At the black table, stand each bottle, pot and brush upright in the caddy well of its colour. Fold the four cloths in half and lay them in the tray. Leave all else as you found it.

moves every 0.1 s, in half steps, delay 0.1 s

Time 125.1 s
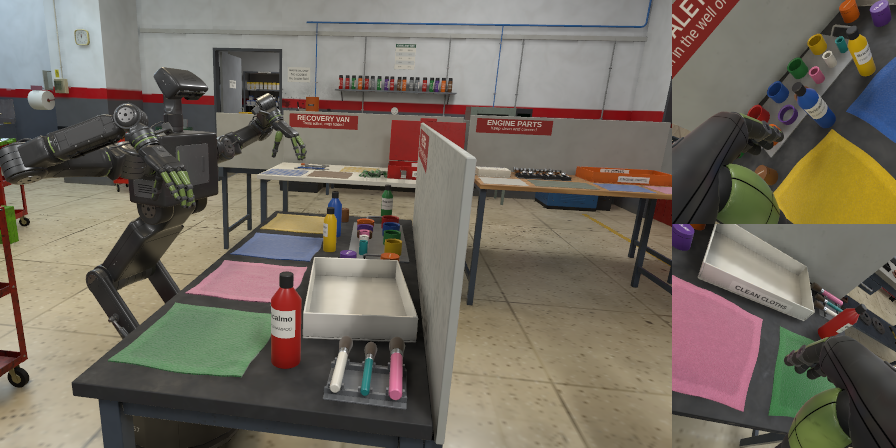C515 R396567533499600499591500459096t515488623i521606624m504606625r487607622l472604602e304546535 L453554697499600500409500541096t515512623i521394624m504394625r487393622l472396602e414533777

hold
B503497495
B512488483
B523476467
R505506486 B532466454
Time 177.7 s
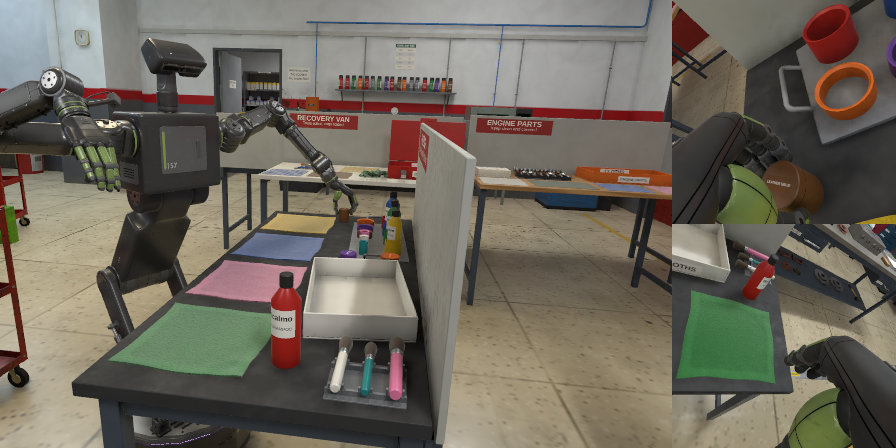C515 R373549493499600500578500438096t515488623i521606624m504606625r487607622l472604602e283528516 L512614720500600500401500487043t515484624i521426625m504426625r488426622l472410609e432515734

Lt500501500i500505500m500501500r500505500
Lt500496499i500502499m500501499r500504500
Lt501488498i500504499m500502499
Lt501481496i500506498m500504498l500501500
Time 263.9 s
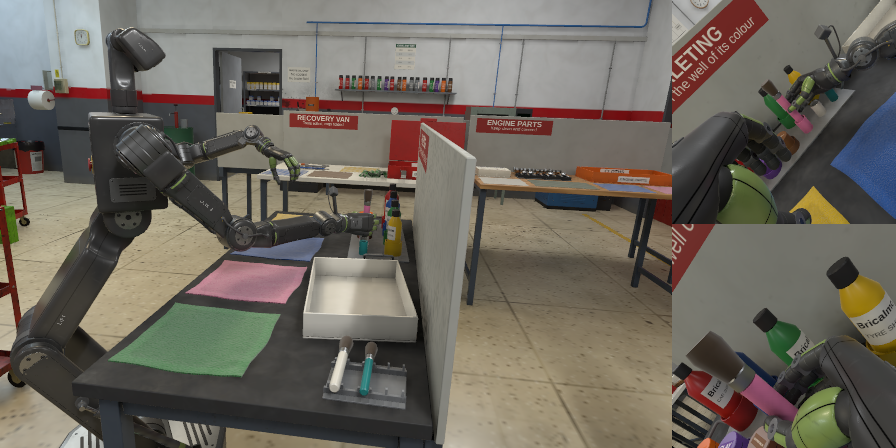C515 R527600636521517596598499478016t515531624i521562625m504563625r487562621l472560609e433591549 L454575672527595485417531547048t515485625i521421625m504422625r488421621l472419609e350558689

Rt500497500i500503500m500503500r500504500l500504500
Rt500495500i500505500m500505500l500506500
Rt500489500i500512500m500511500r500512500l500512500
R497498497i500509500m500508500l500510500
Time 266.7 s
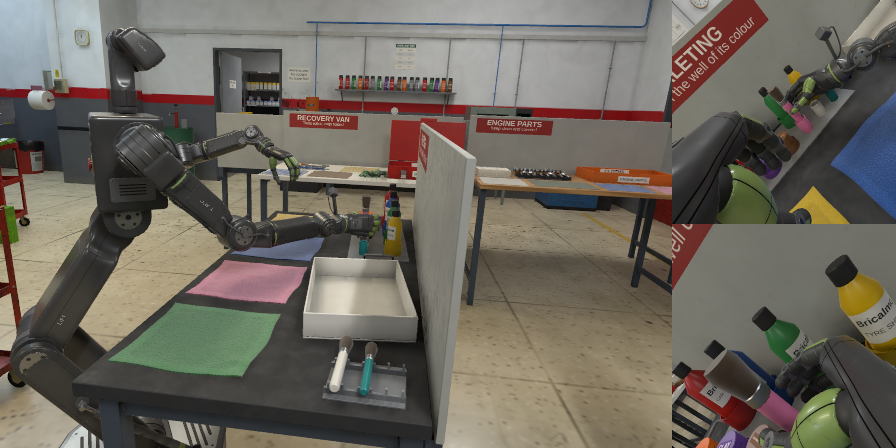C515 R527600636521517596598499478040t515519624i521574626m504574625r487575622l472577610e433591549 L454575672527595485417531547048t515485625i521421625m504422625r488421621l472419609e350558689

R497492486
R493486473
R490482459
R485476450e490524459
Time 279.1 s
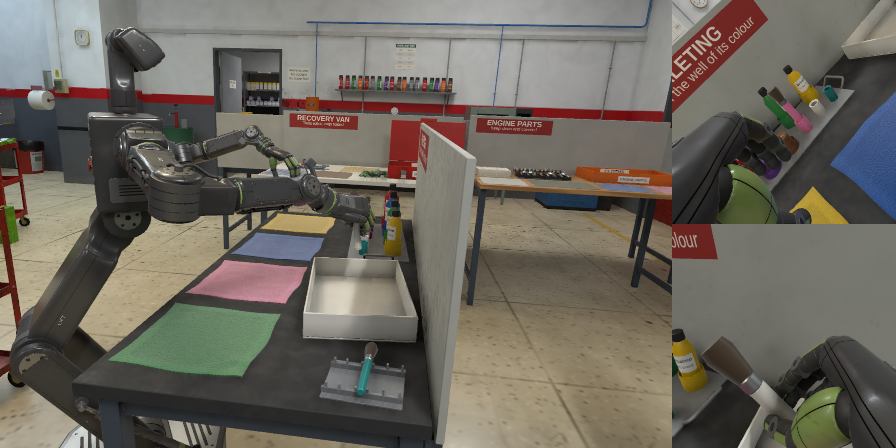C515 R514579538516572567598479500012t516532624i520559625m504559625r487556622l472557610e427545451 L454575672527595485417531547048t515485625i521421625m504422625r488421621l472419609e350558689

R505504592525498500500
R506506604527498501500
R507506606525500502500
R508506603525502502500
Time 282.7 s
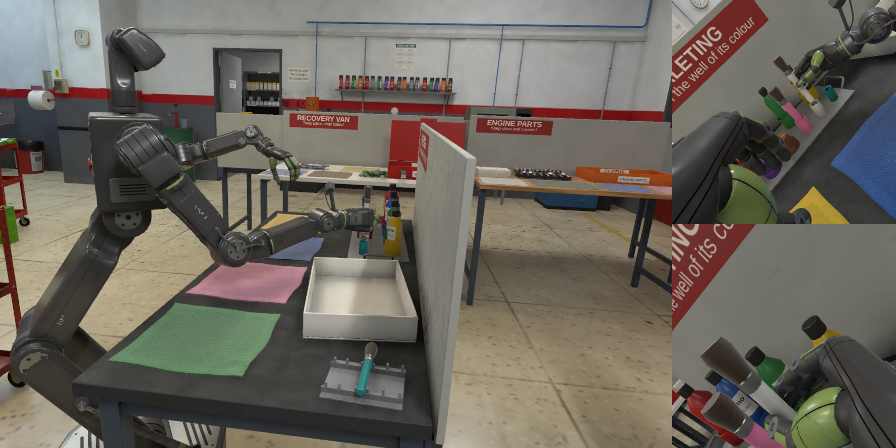C515 R526592620523516596597494478012t516532624i521559626m504559625r488556621l472557610e432597533 L454575672527595485417531547048t515485625i521421625m504422625r488421621l472419609e350558689

R500516498e498500507
R500516498
R499516496
R499516496
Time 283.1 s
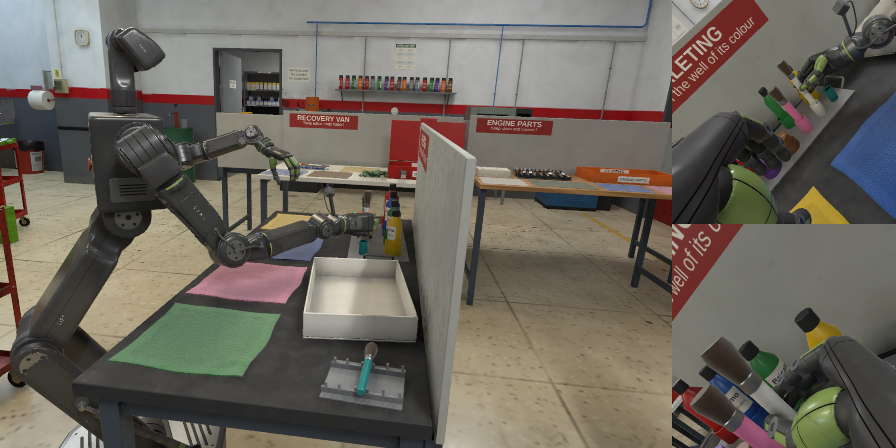C515 R526596620523516596597493478012t516532624i521560626m504559626r487557622l472557610e431598534 L454575672527595485417531547048t515485625i521421625m504422625r488421621l472419609e350558689

R499514496
R500512498e498500509
R500506498e496500509
Re499498504
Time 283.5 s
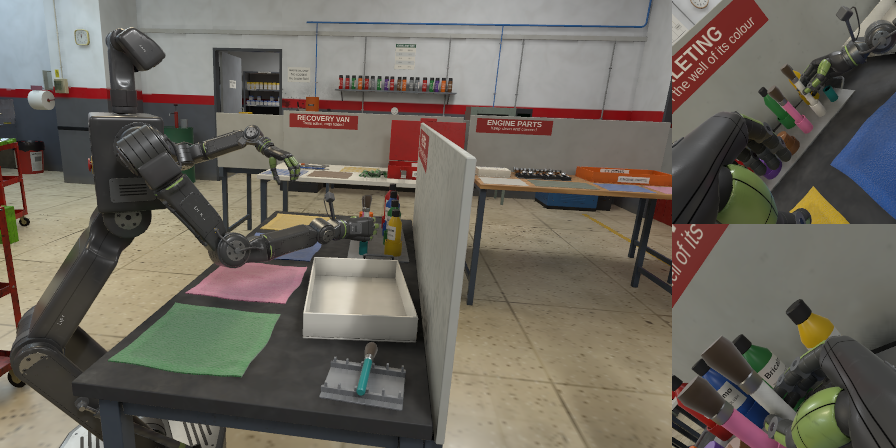C515 R526600619523516596597493478012t516532624i521560626m504559626r487557622l472557610e431598534 L454575672527595485417531547048t515485625i521421625m504422625r488421621l472419609e350558689

hold
hold
Rt499513496i500492497m500497498
Rt500505499i500497499m500499499r500499500
Rt500499500i500501500m500501500r500501500l500501500
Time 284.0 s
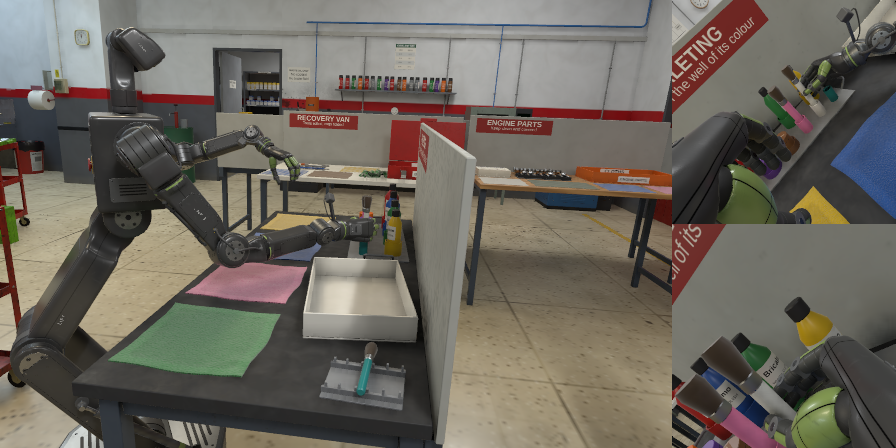C515 R526600619523517596597493478012t516532624i521560626m504559625r487557622l472557610e430598534 L454575672527595485417531547048t515485625i521421625m504422625r488421621l472419609e350558689

Rt500497500i500503500m500503500r500504500l500504500
Rt500495500i500505500m500505500l500506500
Rt499488500i500514500m500513500r500514500l500514500
Rt499491500i500511500m500511500l500511500
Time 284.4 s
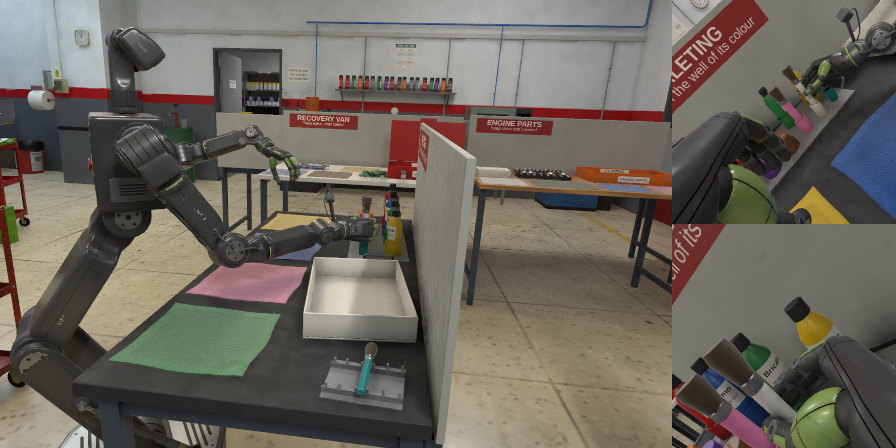C515 R526600619523517596597493478018t516529624i521563626m504562625r487560622l472560610e430598534 L454575672527595485417531547048t515485625i521421625m504422625r488421621l472419609e350558689

Rt499495500r500511500l501509500
Ri500501500l500507499
hold
Rl500503500
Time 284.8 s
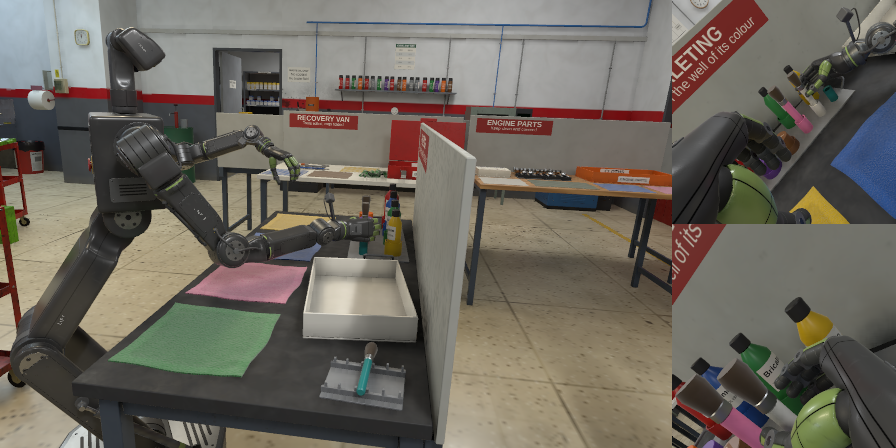C515 R526600619523516596597493478038t515521624i521573626m504573625r487573622l473572610e430598534 L454575672527595485417531547048t515485625i521421625m504422625r488421621l472419609e350558689

hold
hold
hold
hold
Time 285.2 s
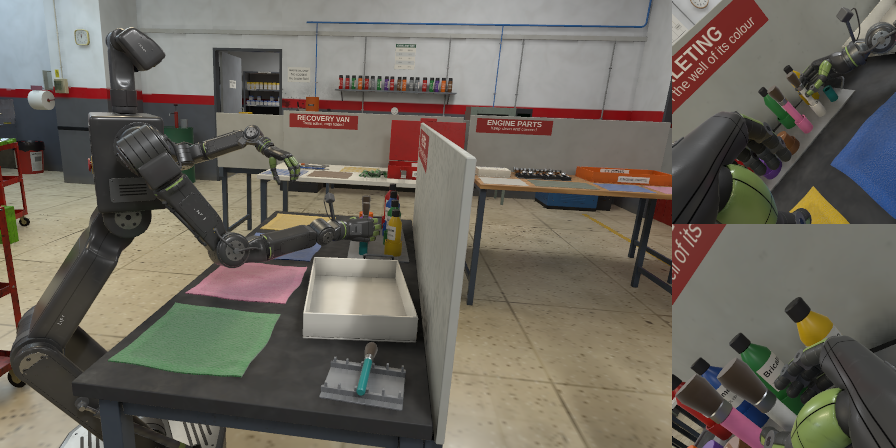C515 R526600619523517596597493478037t515521624i521573626m504573625r487573622l472576609e430598534 L454575672527595485417531547048t515485625i521421625m504422625r488421621l472419609e350558689

R495492487
R492488475
R490482461
R488476452
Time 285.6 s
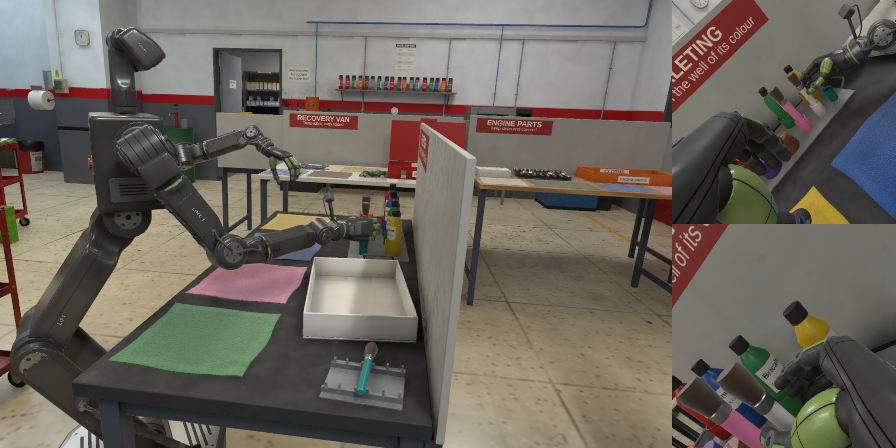C515 R525599617523517596597493478037t515521624i521573626m504573625r487573622l473575609e429599532 L454575672527595485417531547048t515485625i521421625m504422625r488421621l472419609e350558689

R485468440500498498500
R483462432495498497500
R478454423491496496500
R476448415488494493500t500501500i500498500r500498500l500498500
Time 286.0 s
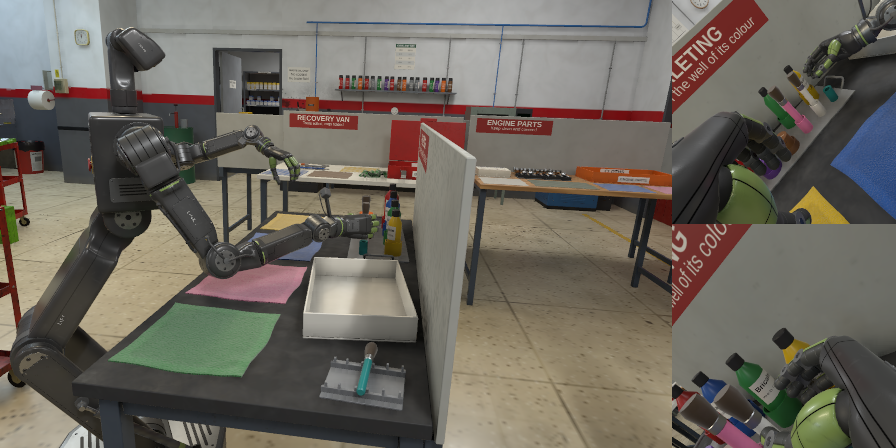C515 R522593605522518596597492479037t515521624i521573626m504573625r487573622l473575609e427602522 L454575672527595485417531547048t515485625i521421625m504422625r488421621l472419609e350558689

R477450409483492492500t501505499i500496499m500499499
R476458405480492493500t500501500i500499500m499500500
R477472401475492492500t500504500i500498500m500499500
R480480398471492493500t500507499i500496499m500498500
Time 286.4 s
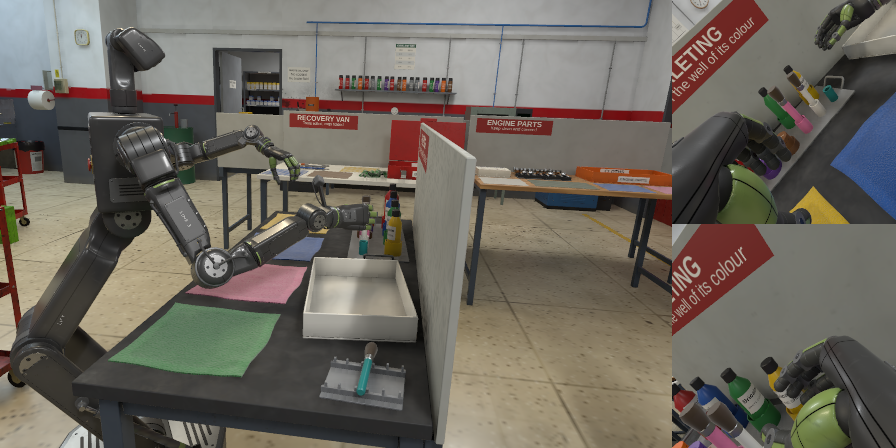C515 R518584586519529594598485484033t515524624i521570625m504572625r487571622l472574609e428599501 L454575672527595485417531547048t515485625i521421625m504422625r488421621l472419609e350558689

R484484397469494493500t500499500i500500499m501500500
R486484396469496493500t500497500i500502500m500499500
R486486396468498496500i500503501
R488486398468500498500
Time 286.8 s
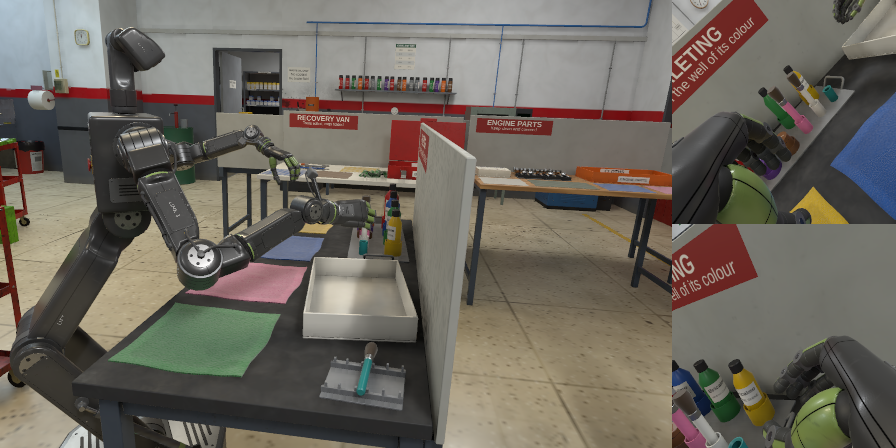C515 R515581563518548586597477493031t515525624i521570625m504572625r487571622l472574609e427586476 L454575672527595485417531547048t515485625i521421625m504422625r488421621l472419609e350558689

R488488398469502500500
R488490398471502499500
R491490399471502499500
R491492401469504500500e468440457
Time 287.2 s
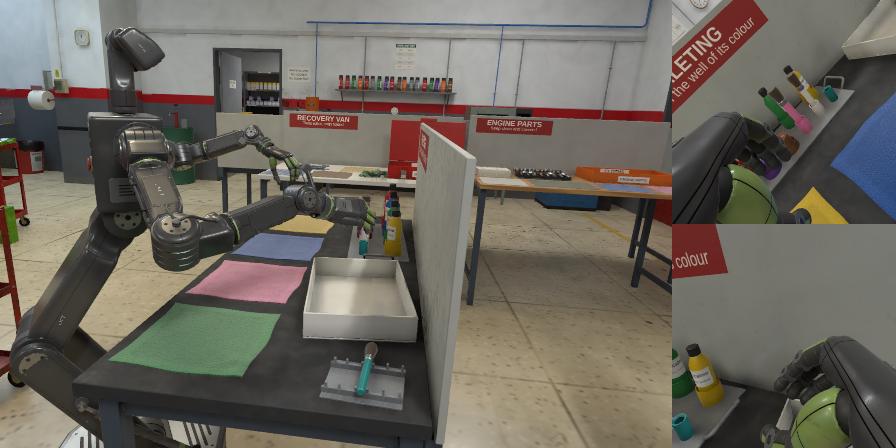C515 R513580540519566573597475497033t515523624i521571626m504571625r487571622l472574609e423567456 L454575672527595485417531547048t515485625i521421625m504422625r488421621l472419609e350558689

R491494401469504502500e464474472
R491496399471506501500
R492496397472506503500
R492496395472508503500
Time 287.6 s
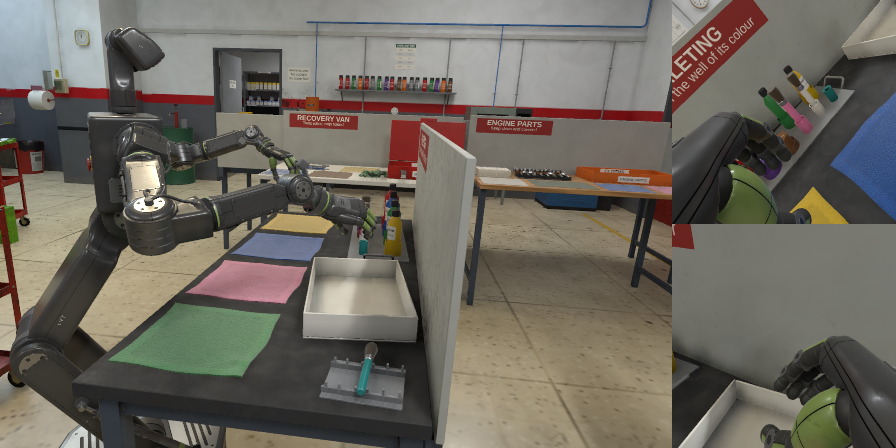C515 R512579518521580556597475500033t515523624i521571626m504571625r487571622l472574609e415560449 L454575672527595485417531547048t515485625i521421625m504422625r488421621l472419609e350558689

R492500395472508503500
R492504397472508503500
R494510396472510505500
R494514398472510505500
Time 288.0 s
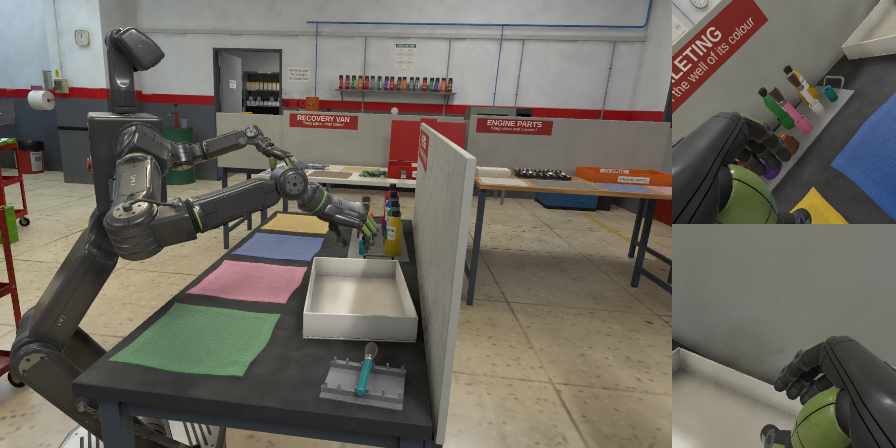C515 R511580495521591537597477500033t515522624i521571626m504571625r487571622l472574609e409561448 L454575672527595485417531547048t515485625i521421625m504422625r488421621l472419609e351558689

R493518401472510505500
R493522401472512505500
R497526402474512505500
R500530405474512505500
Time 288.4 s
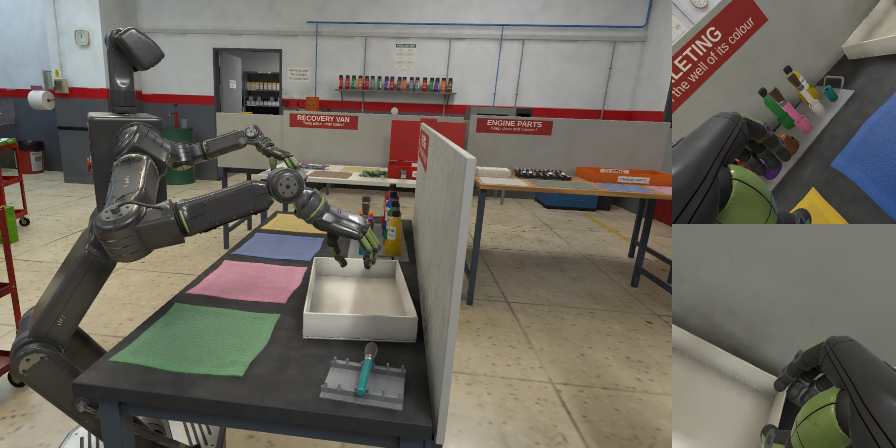C515 R510584472520597516598480497033t515522624i521571626m504571625r487571622l472574609e405562447 L454575672527595485417531547048t515485625i521421625m504422625r488421621l472419609e351558689

R503530408474512505500
R504532410474512505500
R505532416476512504500
R505530424478512504500
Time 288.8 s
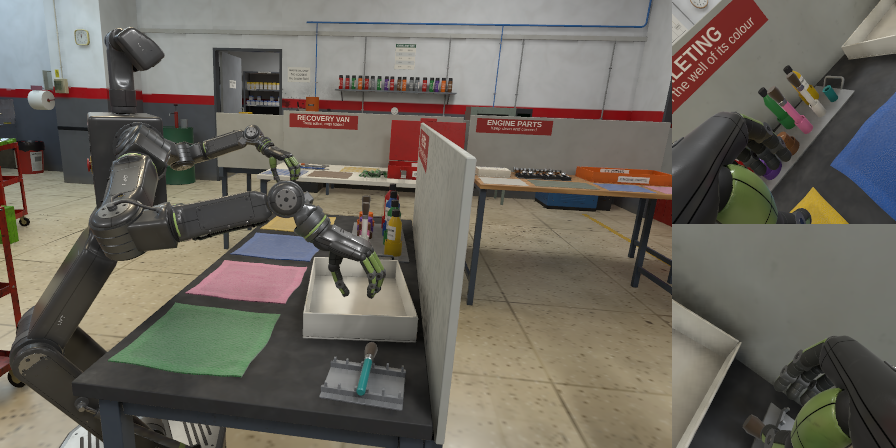C515 R511591451517599496598483492033t515522624i521571626m504571625r487571622l472574609e405560446 L454575672527595485417531547048t515485625i521421625m504422625r488421621l472419609e351558689

R504530437483510504500
R504532451488506503500
R503536464492504500500
R504536476
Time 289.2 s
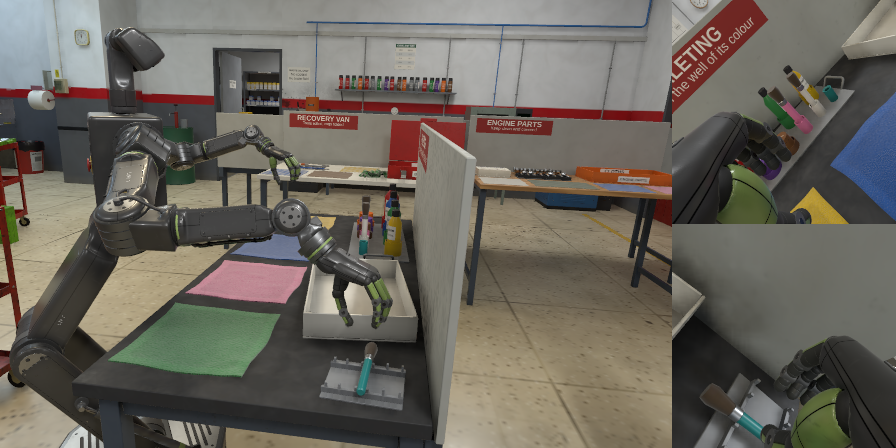C515 R512599436513598483598485487033t515522624i521571626m504571625r487571622l472574609e407559446 L454575672527595485417531547048t515485625i521421625m504422625r488421621l472419609e351558689

R504534484e508486498
R502528491e509474494
R500520494
R499512496
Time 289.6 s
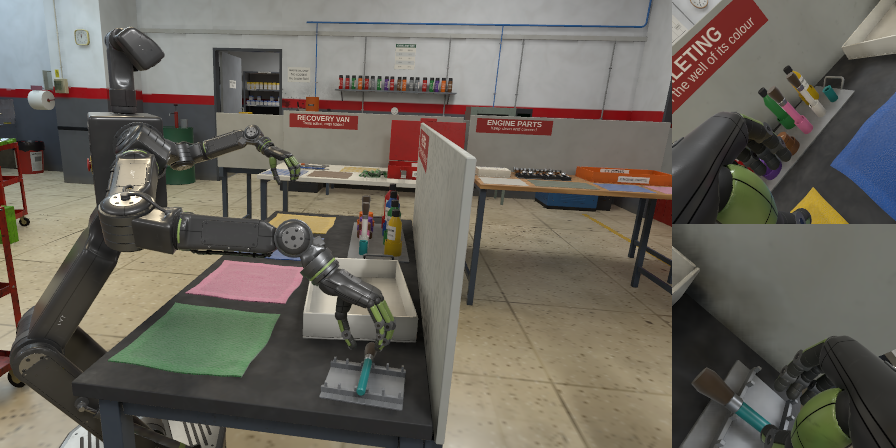C515 R514607432513597481598484487033t515522624i521571626m504571625r487571622l472574609e408556445 L454575672527595485417531547048t515485625i521421625m504422625r488421621l472419609e351558689

hold
hold
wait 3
R497498503
R497498505
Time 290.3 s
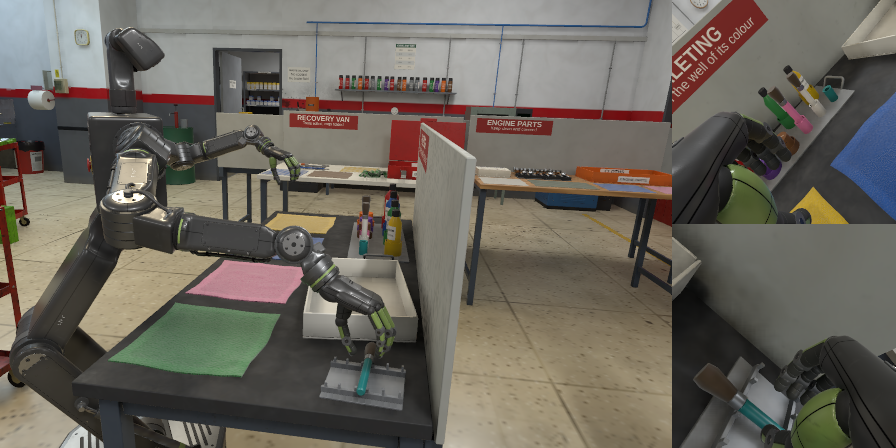C515 R514609431513597481598484487033t515522624i521571626m504571625r487571622l472574609e409555445 L454575672527595485417531547048t515485625i521421625m504422625r488421621l472419609e351558689

hold
hold
hold
R498504499500504500500
R500514498500506500500
